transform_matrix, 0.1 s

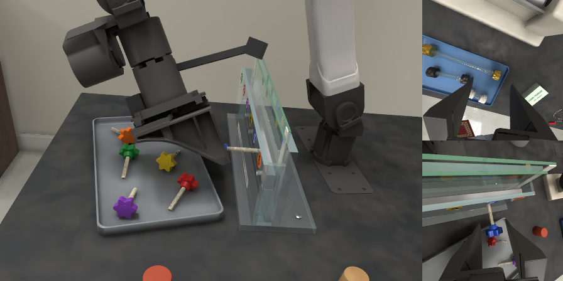R 269 -208 69, -37 41 -83, 10 91 40, 50. L 398 294 108, -6 1 -100, -7 100 1, 75. Camera 360 215 357, -15 -83 -53, -99 12 9
right matrix: -0.922 0.104 -0.374 0.269 -0.065 0.909 0.412 -0.208 0.383 0.404 -0.831 0.069; gripper: 0.050
left matrix: -0.996 -0.066 -0.060 0.398 -0.067 0.998 0.011 0.294 0.059 0.015 -0.998 0.108; gripper: 0.075

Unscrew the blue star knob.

right matrix: -0.924 0.089 -0.372 0.274 0.058 0.994 0.094 -0.209 0.378 0.065 -0.923 0.073; gripper: 0.042
left matrix: -0.996 -0.066 -0.060 0.398 -0.066 0.998 0.011 0.294 0.060 0.015 -0.998 0.108
